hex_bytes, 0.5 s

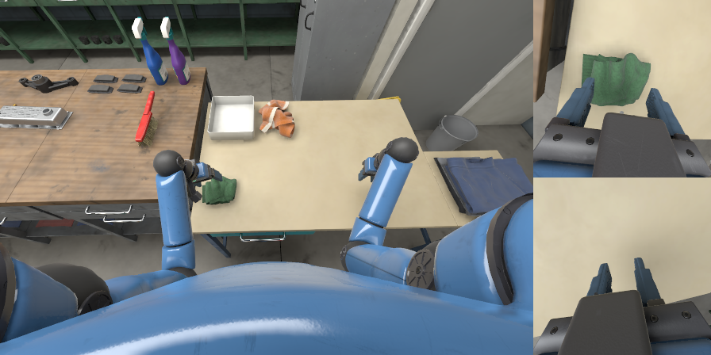R 378 694 383, 2 99 17, 99 0 -13, 35. L -214 688 368, 22 94 28, 95 -27 13, 76. Base. Camera 1596, 0 88 48, 100 0 0

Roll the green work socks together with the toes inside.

800800800800800800A077E191089BAE38028B818A800800800
